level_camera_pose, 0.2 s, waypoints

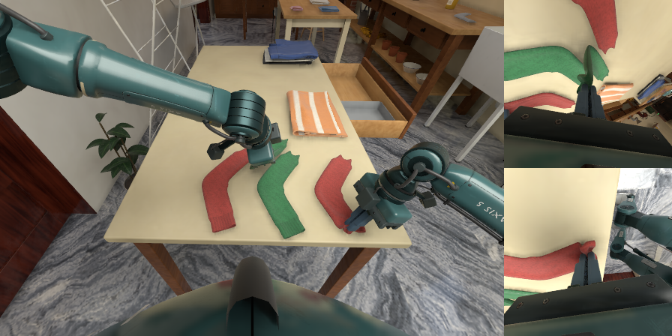R 237 470 272, -32 95 -5, 15 0 -99, 3. L 33 359 412, 22 81 55, -18 -52 83, 3. Base. Head 0 46. Camera 638, 0 72 70, 100 0 0
R559618318468595495515500401003 L508590353522581555482448583003 B500500500 E500500

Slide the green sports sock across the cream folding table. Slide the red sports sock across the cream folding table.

R559618318468595495515500401001 L509592349522581554483449584000 E501500
